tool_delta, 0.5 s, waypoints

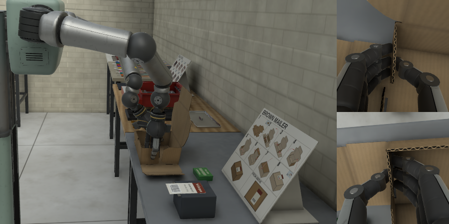R -33 570 1559, -8 100 -1, -18 0 98, 0, tips 0 -9 144, 23 5 146, 0 5 146, -23 5 146. L -5 573 1795, 61 78 14, 24 -1 -97, 0, tips 0 7 144, 23 -7 147, 0 -7 146, -23 -8 146. Base. Camera 1415, 1 24 97, 100 -5 0

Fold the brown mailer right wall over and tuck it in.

R498500503501502500500t500525484i500487493m500486494r500485493 L486500510503526499500t500474484i500519491m500515494r500514494 B500500500
